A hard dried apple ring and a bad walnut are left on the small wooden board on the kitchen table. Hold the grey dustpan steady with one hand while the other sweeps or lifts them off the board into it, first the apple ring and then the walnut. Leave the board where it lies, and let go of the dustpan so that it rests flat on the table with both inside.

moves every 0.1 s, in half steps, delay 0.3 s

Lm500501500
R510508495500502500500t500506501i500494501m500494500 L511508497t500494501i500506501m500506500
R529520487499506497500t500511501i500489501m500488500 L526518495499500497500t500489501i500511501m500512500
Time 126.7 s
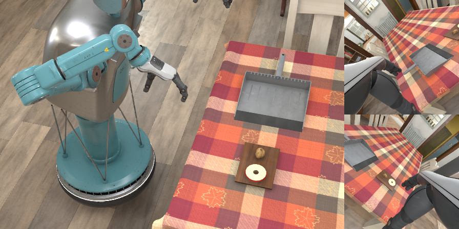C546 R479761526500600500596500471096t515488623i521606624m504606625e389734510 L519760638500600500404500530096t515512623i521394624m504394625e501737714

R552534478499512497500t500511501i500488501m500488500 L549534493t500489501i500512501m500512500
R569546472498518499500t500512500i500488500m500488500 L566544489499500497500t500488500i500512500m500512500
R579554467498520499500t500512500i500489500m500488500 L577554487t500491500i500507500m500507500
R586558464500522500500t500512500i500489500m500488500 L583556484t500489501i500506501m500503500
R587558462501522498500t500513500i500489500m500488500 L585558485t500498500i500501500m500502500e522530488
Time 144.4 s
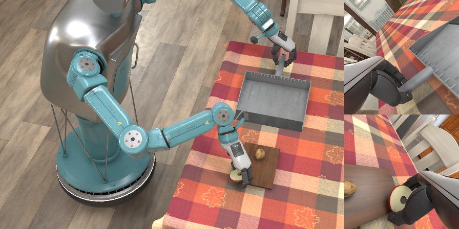C546 R535831499501600498539498408046t515515624i521575625m504577625e454800511 L587824625502600499404502530017t515474625i521442625m504442626e520771692

R517444548500484500500t499500501i501499501m500497501
R513472539500488500500t499501501i500498501m500496500
R504494519t499501501i500498501m500496500
Rt500504500i500496500m500495500
Rt500505500i500495500m500495500
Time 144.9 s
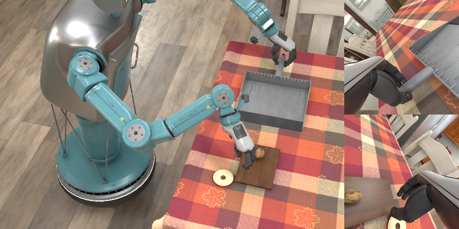C546 R538816506501600498546498411030t515524624i521568625m504571625e458794512 L587824625502600499404502530017t515474625i521442625m504442626e520771692

Rt500505500i500495500m500495500 L500500500
R500500500t500504500i500495500m500495500
Rt500504500i500495500m500495500
Rt500504500i500495500m500495500
Rt500504500i500495500m500495500
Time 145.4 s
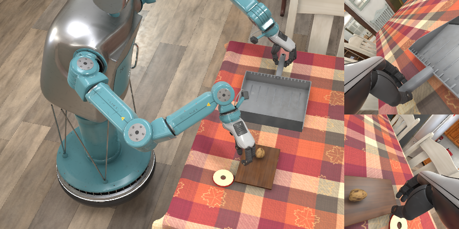C546 R538816507501600498546498411018t515529624i521562626m504563625e459794513 L587824625502600499404502530017t515474625i521442625m504442626e520771692

Rt500504500i500494500m500495500
Rt500504500i500494500m500495500
Rt500505500i500495500m500495500
Rt500505500m500496500
Rt500503500i500499500m500499500
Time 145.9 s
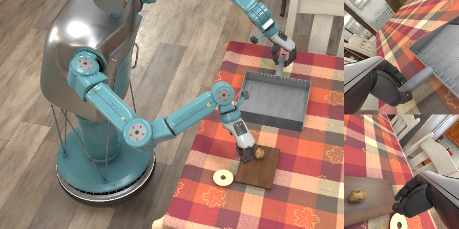C546 R538816507501600498546498411005t515535624i521555626m504556625e459794513 L587824625502600499404502530017t515474625i521442625m504442626e520771692

R497502498500496500500t500495500i500511501m500509500
R491504492500488500500t500488500i500513500m500513500
R483506485500480500500t500486500i500516499m500516500
R479508480500476500500i500511499
R478508479500472500500i500508499
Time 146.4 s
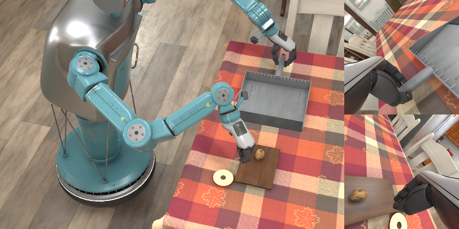C546 R537816507501600498548498412004t515537624i521555627m504556625e459794513 L587824625502600499404502530017t515474625i521442625m504442626e520771692

R476508478500470500500
R474510477500468500500i500501499
R474510477502468501500
R474510477502468501500
R474510477500470500500
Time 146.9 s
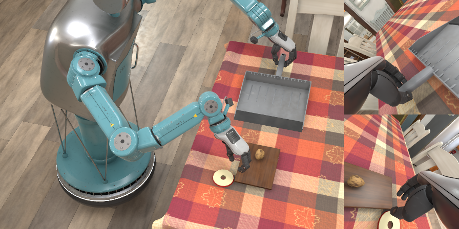C546 R532818502501600498568498426029t515525624i521569626m504569625e448796506 L587824625502600499404502530017t515474625i521442625m504442626e520771692

R475510475500470500500
R474510477500470500500
R474514477500470500500
R476520478500470500500
R481530481502476501500
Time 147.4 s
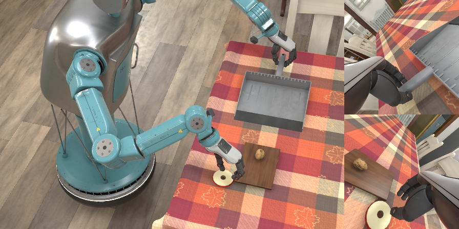C546 R525821496501600499586498448030t515524625i521569625m504569625e436796500 L587824625502600499404502530017t515474625i521442625m504442626e520771692

R487542487502484501500
R493544493500490500500
R497538498
R500524504
R501512513
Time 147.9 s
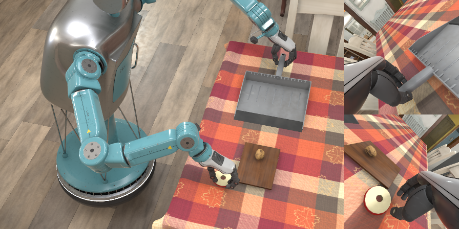C546 R520828491501600499594499467030t515524625i521569625m504569625e426797497 L587824625502600499404502530017t515474625i521442625m504442626e520771692

R504502519
R506500525e506498501
R505500529500502500500e506500501
R506500532e508502503
R506502532
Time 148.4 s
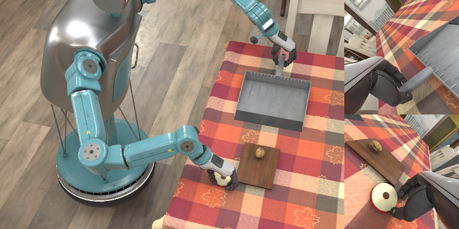C546 R520832494502600499595498468030t515524625i521569625m504569625e425799497 L587824625502600499404502530017t515474625i521442625m504442626e520771692

R505500529500502500500
R502500523
R503500511
hold
hold
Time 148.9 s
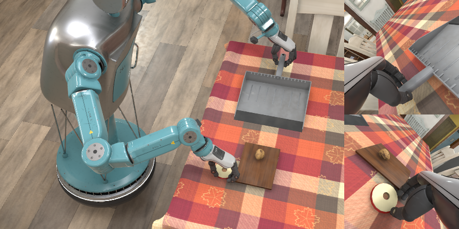C546 R522832502502600499594498467030t515524625i521569625m504569625e427799498 L587824625502600499404502530017t515474625i521442625m504442626e520771692

R500500500
R501500510
R503500521502502501500t499500500
R504500531502504501500
R507500538500506500500
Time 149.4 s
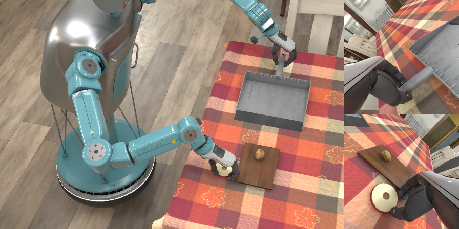C546 R522832503502600499594498467030t515524625i521569625m504569625e428800498 L587824625502600499404502530017t515474625i521442625m504442626e520771692

R507500545500506500500t501500500
R510500549500508500500t501500500
R511500554500512500500
R512500557500514500500
R512500557500516500500
